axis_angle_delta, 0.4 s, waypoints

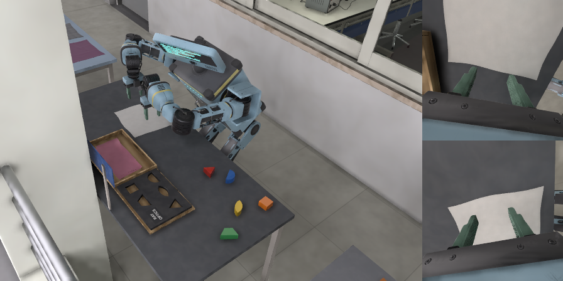R 371 -292 888, 1 1 -100, -100 8 0, 60. L 394 -73 888, 1 1 -100, -100 8 -1, 60. Base. Camera 1268 1388 2153, -51 -57 -64, -78 62 6

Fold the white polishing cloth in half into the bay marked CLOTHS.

right position: 0.2 0.8 -7.6; rotation: 0.00 0.01 1.00 4.5
left position: -0.4 0.7 -7.5; rotation: -0.05 -0.03 -1.00 3.5
base: 0.0 0.0 0.0
